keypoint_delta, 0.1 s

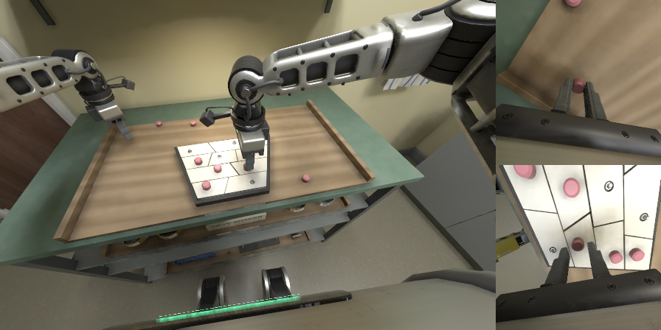R 1 337 290, 0 100 0, -21 0 98, 31. L -403 363 427, 0 100 0, 67 0 -75, 20. Base. Head -7 51. Camera 1214, 0 78 63, 100 0 0

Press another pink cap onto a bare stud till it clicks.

R528490497507500502491500497 L518470495494500505505500493 E500499
